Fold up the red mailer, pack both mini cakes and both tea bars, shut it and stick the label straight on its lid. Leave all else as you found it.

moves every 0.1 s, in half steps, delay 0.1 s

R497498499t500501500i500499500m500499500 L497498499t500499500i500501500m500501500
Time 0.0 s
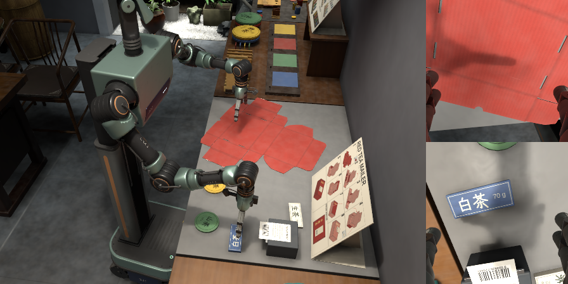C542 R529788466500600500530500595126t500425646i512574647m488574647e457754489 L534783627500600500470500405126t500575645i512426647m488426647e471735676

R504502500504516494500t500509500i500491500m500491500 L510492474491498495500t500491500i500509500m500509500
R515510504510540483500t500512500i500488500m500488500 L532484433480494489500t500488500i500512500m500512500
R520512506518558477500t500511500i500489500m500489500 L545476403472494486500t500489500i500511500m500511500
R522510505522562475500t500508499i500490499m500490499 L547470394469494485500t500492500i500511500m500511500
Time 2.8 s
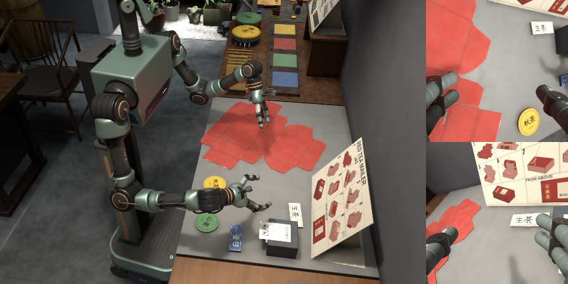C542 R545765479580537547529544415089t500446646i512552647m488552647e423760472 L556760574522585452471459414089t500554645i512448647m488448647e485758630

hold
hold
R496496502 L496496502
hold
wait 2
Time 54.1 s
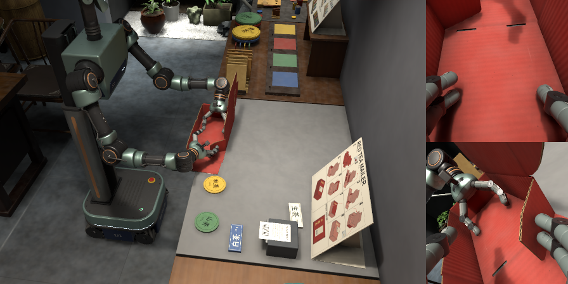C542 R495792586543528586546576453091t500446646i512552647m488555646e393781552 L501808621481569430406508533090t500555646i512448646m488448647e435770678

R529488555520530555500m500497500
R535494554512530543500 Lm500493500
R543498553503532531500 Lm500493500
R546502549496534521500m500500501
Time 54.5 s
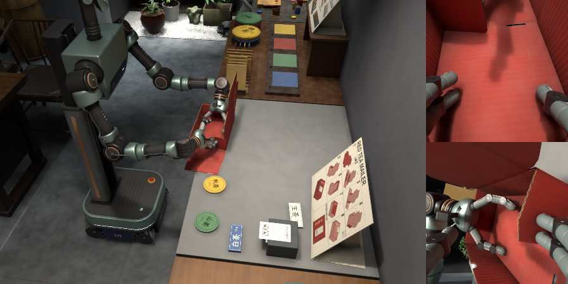C542 R500790596550534580512589455090t500446645i512553646m488552646e395784563 L501808621481569430406508533090t500555646i512448646m488448647e436769678

R547502542495524513500m500501500
R545504532496514506500 Lt500493500m500492500
R531504517
R516506506
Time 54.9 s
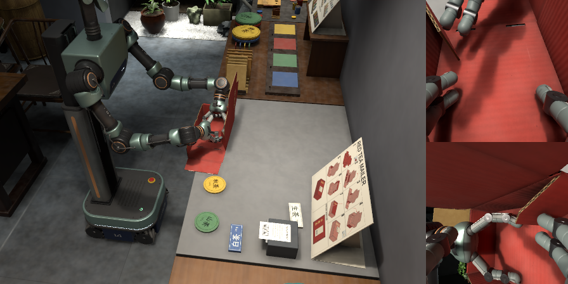C542 R508790604558540571498587452091t500446645i512553646m488553647e399784573 L501808621481568430406508533090t500554645i512448646m488447647e435770678

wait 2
Lt500493501
hold
R508504499
R510506498
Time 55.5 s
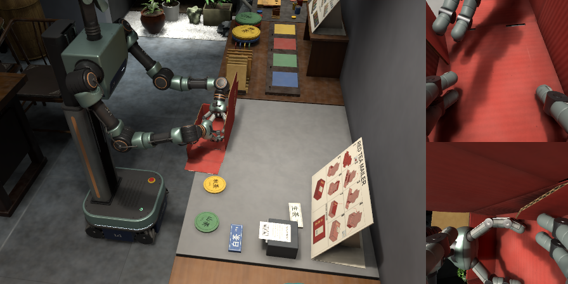C542 R509790604558540570498587451091t500446645i512553646m488553646e399784574 L501808621481569430406508533090t500554645i512448646m488447647e435770678

R509508496 Lm500492499
R507506497
hold
hold
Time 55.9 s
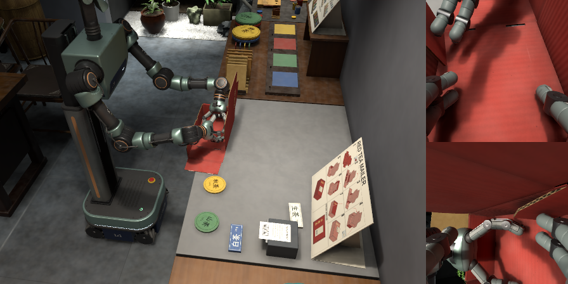C542 R510791604558540570498587452090t500446645i512553647m488553646e400783573 L501808621481568430406507533090t500554645i512448646m488447646e436769678

R473502484503496501500
R442500464508492503500
R426502441512490503500 Lm500492500
R429500429515490504500
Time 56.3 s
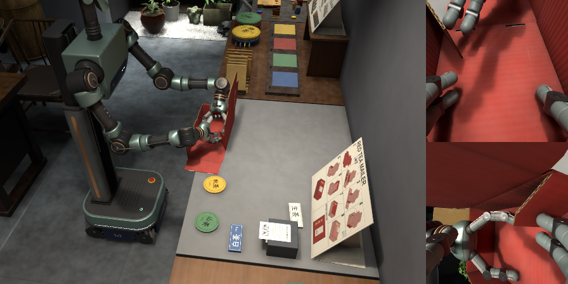C542 R502790599556539574499589454090t500446645i512553647m488553646e392785564 L501808621481568430406507533090t500554645i512448646m488447646e436769678

R429502414515492504500
R426502402514492507500
R419502398514492507500 Lt500493502m500492501
R415502407513494510500
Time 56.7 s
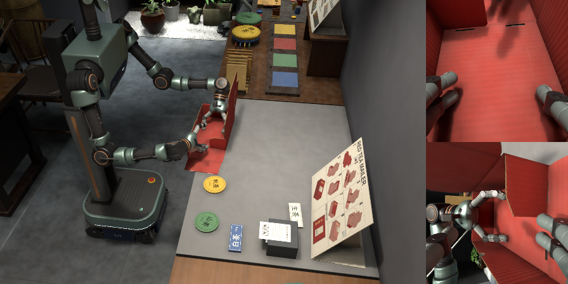C542 R486790581550533580498593463090t500446645i512553647m488553646e378781541 L501808621481569430406507533090t500554645i512448646m488447646e436769678

R406504446510498509500
R409504497505500506500 Lm500492500
R438506538502500505500
R480506559 Lt500494500
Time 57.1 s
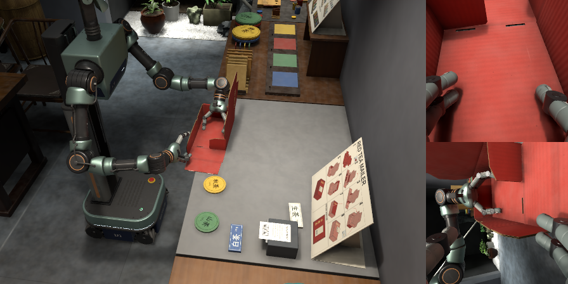C542 R466790573547531582493594468090t500446645i512553647m488553646e360772528 L501808621481569430406507533089t500554646i512448646m488447647e436769678

R515506557503500503500 L503534501502500499500t500494500
R534504537503498503500
R557502510503496507500 Lt500494500
R574500493505494511500
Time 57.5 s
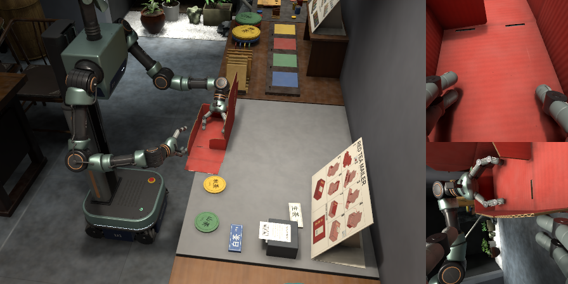C542 R468791582546530583492595470090t500446645i512553647m488553646e366780538 L501808621481569430406507533090t500554646i512448646m488447647e436769678

R580498502504492509500
R574498519503490507500 Lt500495501
R563500538500488504500
R552500549499488503500 Lm500493499
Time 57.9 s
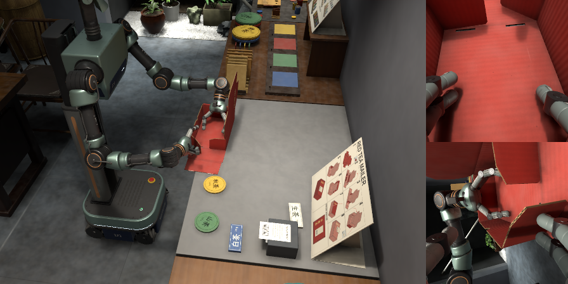C542 R483790584539530587488595472091t500446645i512553647m488553646e385782547 L501808621481569430406508533090t500554645i512448646m488447647e436769678

R537502558498484501500
R527502565496482502500 Lm500493499
R510502566495480502500
R495502563495480502500
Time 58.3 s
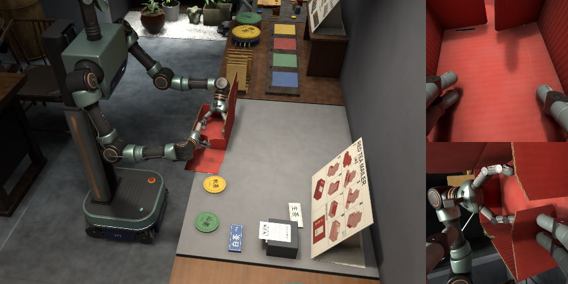C542 R489790597528532590490595469091t500446645i512553647m488554646e396782559 L501808621480569430406507533090t500555645i512448646m488447646e436769678

R484504553496482502500m500498501 Lm500493500
R480504539500484500500
R487504521500488500500
hold
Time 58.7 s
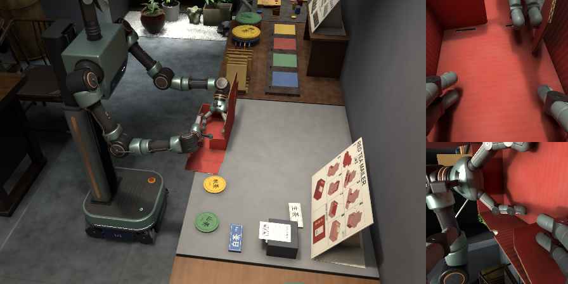C542 R484790607517534593494594466090t500446645i512553647m488553647e398783565 L501808621480569430406507533090t500555645i512448646m488447646e436769678

R503502501
Rm500499500
R506502493500502500500
R513500455500508496500
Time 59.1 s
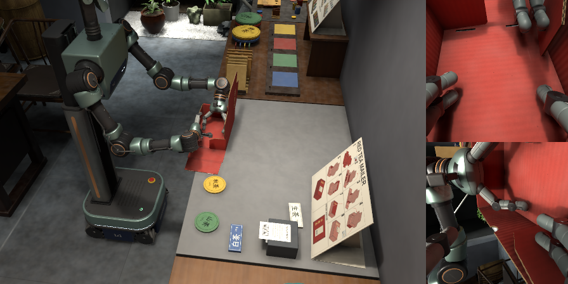C542 R484790607515535593495594466090t500446645i512553647m488553647e398783565 L501808621480569430406507533090t500555645i512448646m488447646e436769678

R516498412500516489500
R502500396497518479500 Lm500493501
R480502397492520468500
R439508413483512448500m500501500 Lt500493501m500493501
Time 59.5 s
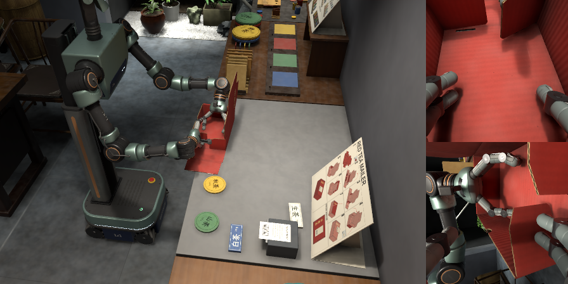C542 R485790590529533590502594465090t500446645i512553647m488552647e389782549 L501808621481569430406507533090t500555645i512448646m488447646e436769678

R403514425472504432500
R390522446463496427500 L499534503m500493500
R400528462461492432500
R409536473460490435500
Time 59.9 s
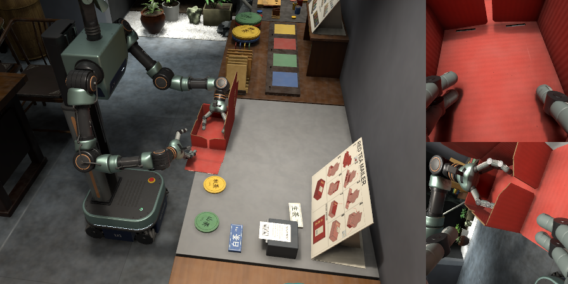C542 R466793576546533582541574447090t500446645i512553647m488553647e358773529 L501808621481569430406508533090t500554646i512448646m488446647e436769678

R422548478461490441500
R435556483460490445500
R444564483460488445500
R462576484462488449500 Lm500494499
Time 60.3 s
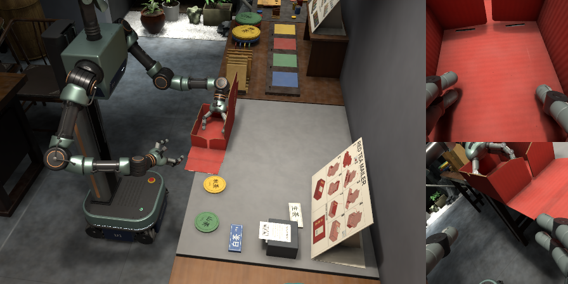C542 R450802571555534576569533435090t500446645i512553647m488553647e341761521 L501808621481569430406508533090t500554646i512448646m488446647e436769678

R486588482465488456500
R502598484469490466500 Lm500495499
R510588487477492473500 Lt500495501
R508554494487494486500
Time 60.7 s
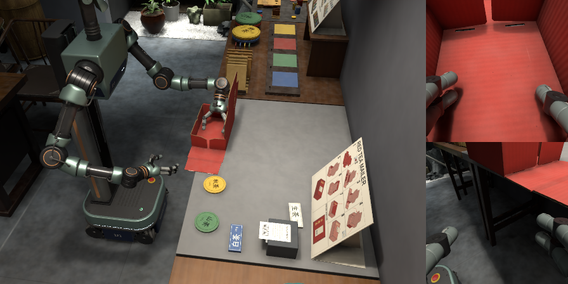C542 R447820567560534573578497437090t500446645i512553647m488553647e340770533 L501808621480569430406507534090t500554646i512448646m488446646e436769678

R506520499
hold
hold
hold
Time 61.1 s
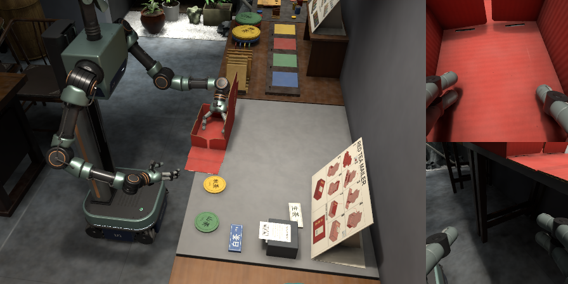C542 R447824567560534573579491439090t500446645i512553647m488553647e341772534 L501808621480569430406507534090t500554646i512448646m488446646e436769678

Lm500496501
R503500501
hold
hold
R505500502
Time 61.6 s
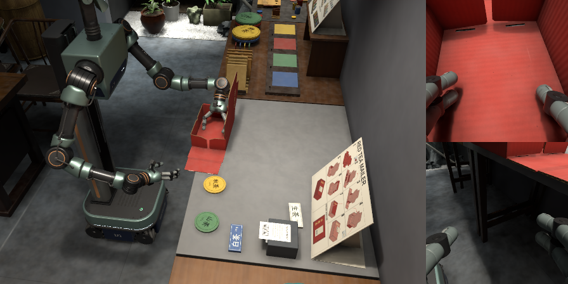C542 R447824567560534573579491439090t500446645i512553647m488553647e341772534 L501808621481569430406507533090t500555646i512448646m488447647e436769678

hold
hold
R526500495
R557500485
R571494483500498500500
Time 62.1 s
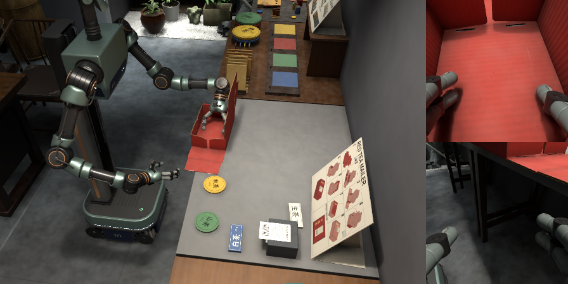C542 R450824566560534573579491439090t500446645i512553647m488553647e345774535 L501808621481569430406507533090t500554646i512448646m488446647e436769678

R564490487
R542480492498498501500
R521470497497498497500 Lm500496500
R507456501492496492500
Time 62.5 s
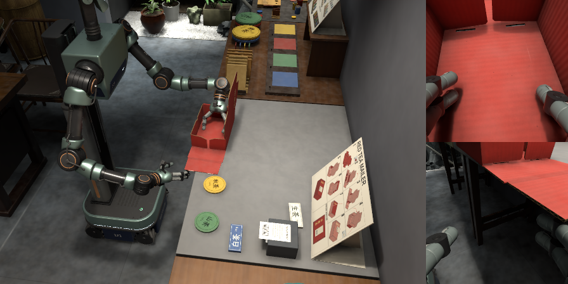C542 R460821564559534573580491440090t500446645i512553647m488553647e352776535 L501808621481569430406507533090t500555646i512448646m488447647e436769678

R503444503488494488500
R504434505486492484500
R503432507486492482500
R504434514485492481500
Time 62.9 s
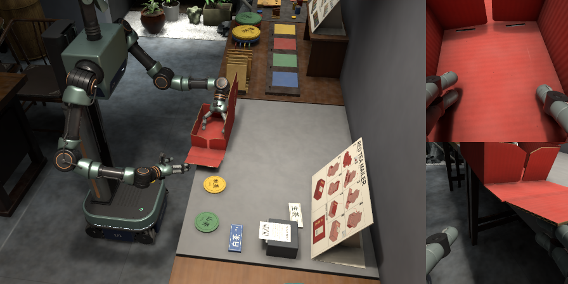C542 R460808564559534573581478445090t500446645i512553647m488553647e349769527 L501808621480569430406507533090t500555646i512448646m488447647e436769678

R505436526485490476500
R509440540484490474500
R512448552484490474500
R517462563487490475500
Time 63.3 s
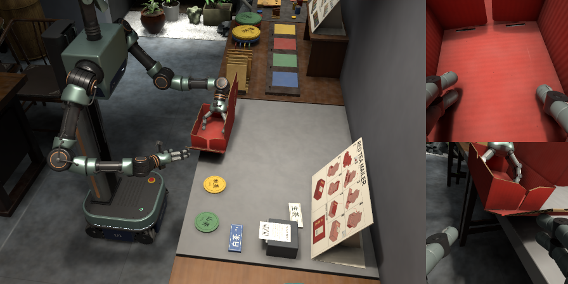C542 R461795570560533573579459454090t500446645i512553647m488553647e348766524 L501808621480569430406507533090t500555646i512448646m488447647e436769678

R520474570488492473500
R523486577489494474500
R522492580489496474500
R527498571493498479500
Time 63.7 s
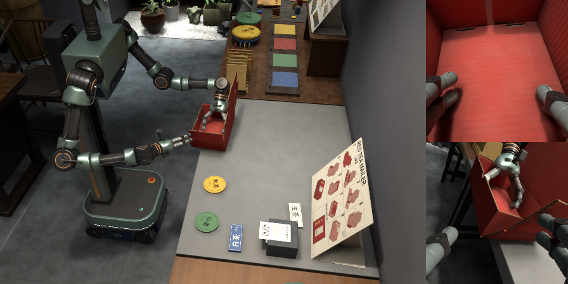C542 R464790585562528574571441462091t500446645i512554646m488553647e350778540 L501808621480569430406507533090t500555646i512448646m488447646e436769678

R531500554493498485500
R550504533493498490500
R575506515
R579508520492494508500
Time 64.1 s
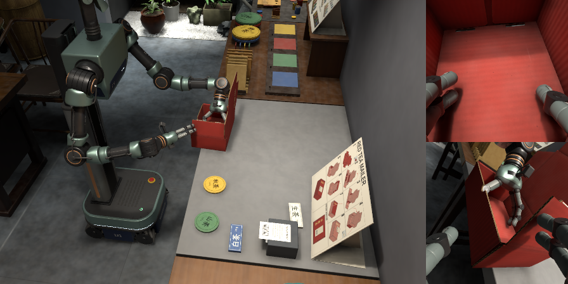C542 R471790595564523573564432465091t500446645i512553646m488553647e358787556 L501808621480569430406507533090t500554646i512448646m488446646e436769678

R564510535486486524500
R547514541480480539500
R534518533476480550500m500499500
R527528521470484555500 Lm500497500
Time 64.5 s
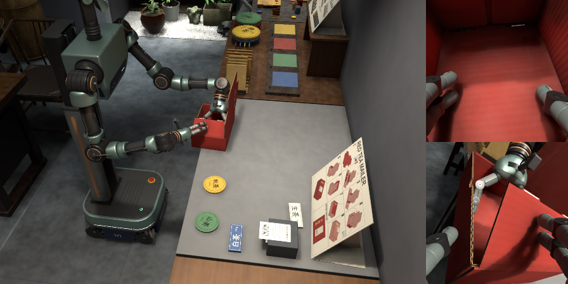C542 R482792601551541576578442479092t500446645i512553647m488555646e380788567 L501808621480569430406507533090t500554646i512448646m488447646e436769678

R519538509464490551500m500497500
R506540493452490530500m500497500
R490534478443484506500m500497500 Lm500497501
R480526470445474485500
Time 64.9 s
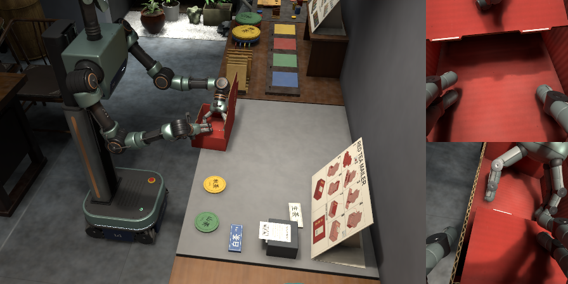C542 R483800601530575559592460503092t500446645i512553647m488556646e393786577 L501808621480568430406507533090t500555646i512448646m488447646e436769678

R475522468452464475500m500495501
R485516465459458472500m500493501
R497514464460456470500m500491501
R505512472472468477500m500489501
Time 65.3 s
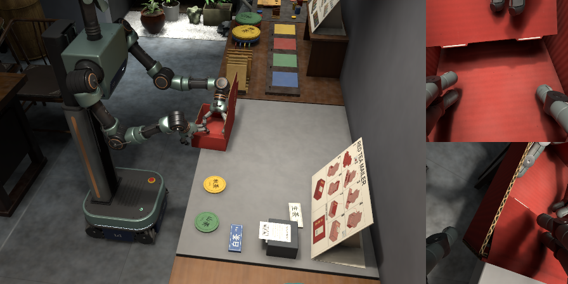C542 R480802595532583545578450537093t500446645i512553647m488559646e390787581 L501808621481568430406507533090t500555646i512448646m488447647e436769678

Rm500488501 Lt500494500
R503506492497498499500m500487502
Rm500486502
Rm500485502
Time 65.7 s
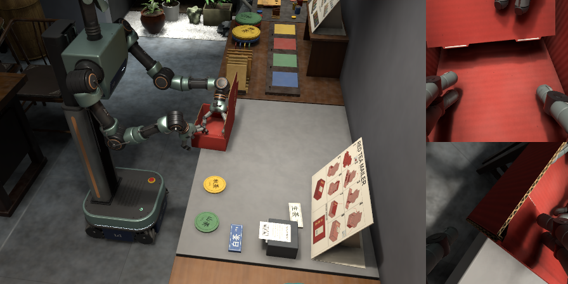C542 R480803593534585541570448550093t500446645i512553647m488558646e390787581 L501808621481568430406508533090t500555645i512448646m488447647e436769678

Rm500485501 Lt500494501
Rm500485501
Rm500485500 Lm500497500
Rm500485500
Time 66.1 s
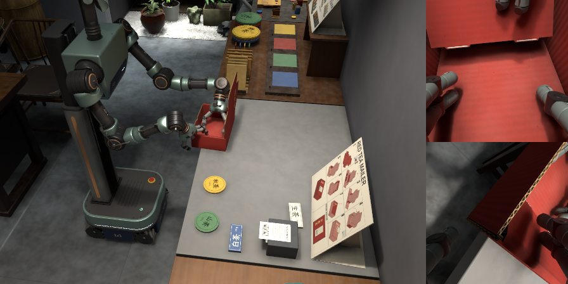C542 R480803593534585541570448549092t500446645i512553647m488555647e390787581 L501808621481568430406508533090t500555645i512448646m488447647e436769678

R503504497m500485500
hold
hold
R503504497
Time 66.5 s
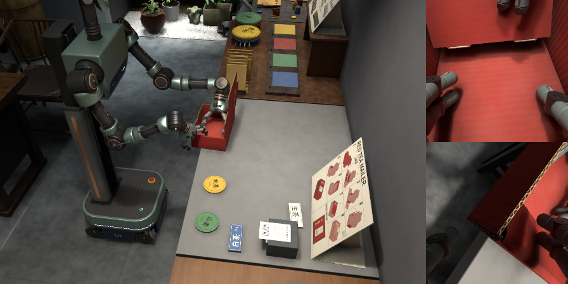C542 R480803593534585541570448549090t500446645i512553647m488553646e390787581 L501808620481568430406508533090t500555645i512448646m488447646e436769678

Ri500499500
R513504494497494497500t500509500i500491500m500496500
R531502491490480493500t500512500i500488500m500499500 Lt500493502
R541502488484472489500i500488500
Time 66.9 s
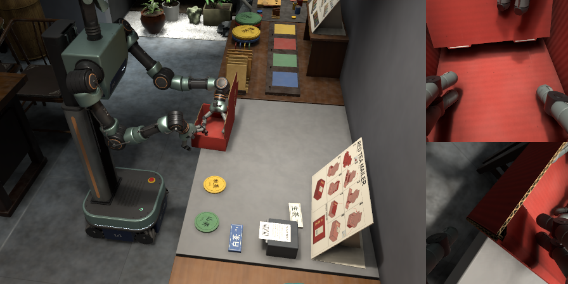C542 R481803593534585540567448553083t500450646i512549647m488551646e392786580 L501808621481568430406507533090t500555645i512448646m488447646e436769678

R544502487484468488500t500507500i500488500
R538504492484466488500t500504500i500501500m500499500
R532504494484464489500t500504500i500501500
R529506500484462489500t500507500
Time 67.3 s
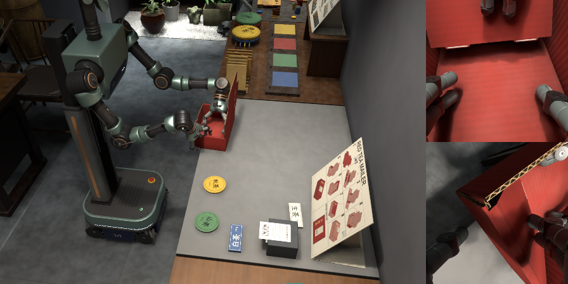C542 R489803591532587538545451575071t500459646i512544647m488552646e399784579 L501808621480568430406507534090t500554646i512448646m488447646e436769678

R528508503484460489500t500511500
R524510505485462491500t500503499i500496500m500496500
R523510503485470496500t500511497i500487499m500486500
R523510503485478500500t500522493i500476497m500476499
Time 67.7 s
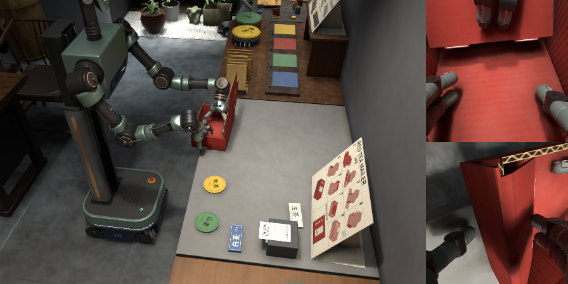C542 R493804591528588537522456587063t500467645i512544646m488550646e405781580 L501808621480568430406507534090t500555646i512448646m488447646e436769678

R524508500484484507500t500530489i500471495m500472497 Lt500494500
R522506499483490512500t500523491 Lm500498501
R523502503485492511500t500529487i500472492m500477493
R518498507488494508500t500522492i500483496m500486496
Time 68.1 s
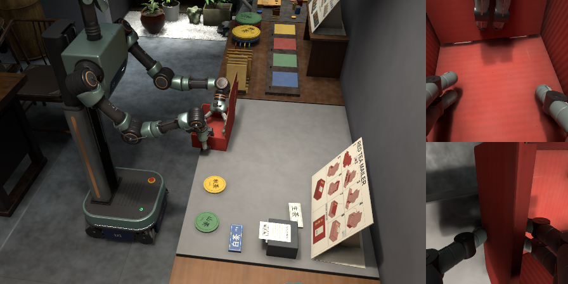C542 R496806590519594529515468593023t500483641i512522644m488522644e412777583 L502808621481569430406507533090t500554645i512448646m488445646e436769678

R514498507493498503500t500516495i500489498m500494499
R510500507496500500500t500510498i500495500m500500501 Lm500502501
R509502505496500500500t500505500i500500501m500505502 Lt500497501m500503501
Rt500503500i500501501m500506501 Lm500504501
